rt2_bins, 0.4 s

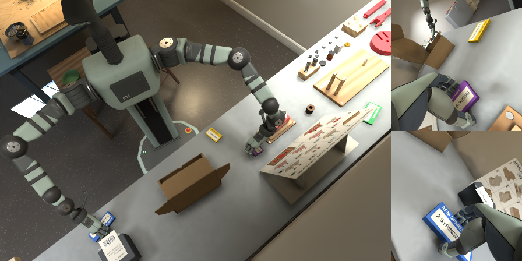R 506 -385 12, 3 -1 -100, 88 47 2, 55, tips 12 1 104, 18 68 105, 3 69 105, -11 69 102. L 500 379 11, 4 -1 -100, -13 99 -2, 59, tips 11 1 104, 18 -71 105, 3 -70 105, -11 -69 102. Base. Camera 903 73 1170, -47 8 -88, 43 89 -15

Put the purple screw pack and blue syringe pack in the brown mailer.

0 128 128 128 128 128 128 144 128 134 127 128 121 127 128 123 127 128 125 128 129 128 128 128 128 128 129 128 128 128 128 131 128 128 128 128 128 131 128 128 128 128
